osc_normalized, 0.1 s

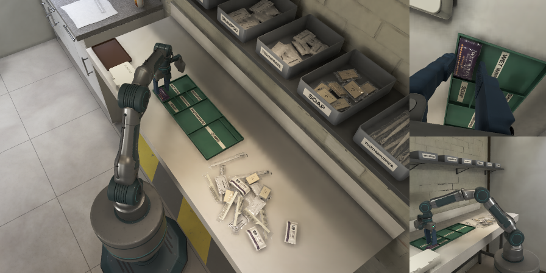R 482 426 43, -3 1 -100, 100 0 -3, 44. Base. Camera -77 -768 1422, 33 48 -81, 83 -56 0

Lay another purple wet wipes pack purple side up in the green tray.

[-0.048, -0.001, 0.093, -0.001, -0.013, 0.003, 0.03, 0.000, 0.000, 0.000]
